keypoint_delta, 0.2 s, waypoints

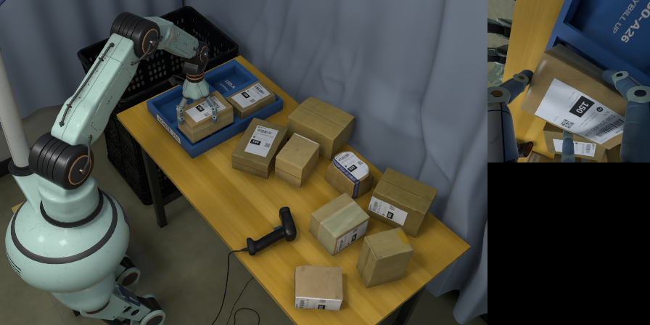R -173 1346 1388, -2 99 -14, 80 9 59, 113, tips 0 -65 148, 56 30 147, -57 31 147. Base. Camera 1467, -1 76 65, 100 1 0

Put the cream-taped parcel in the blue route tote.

R500505500512502509488498491t500509501i481491500m519492501 B500500500
